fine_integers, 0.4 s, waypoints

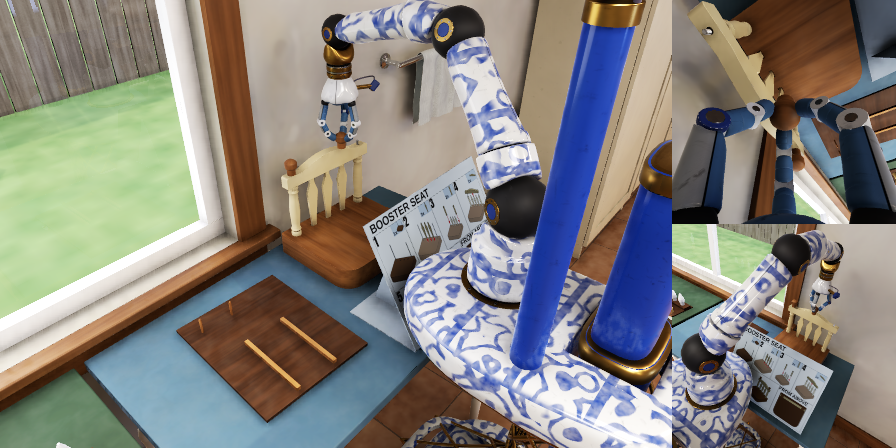R 593 -123 320, -1 0 -100, -49 87 1, 25, tips 0 -19 146, 18 11 146, -18 10 146. Base. Camera -248 779 867, 58 -60 -55, -73 -68 -3
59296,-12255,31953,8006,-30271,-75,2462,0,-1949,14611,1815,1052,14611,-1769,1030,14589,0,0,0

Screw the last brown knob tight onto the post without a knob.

62995,-20485,31881,8361,-30140,16,988,0,-1164,14279,798,504,14160,-701,484,14147,-10,11,1
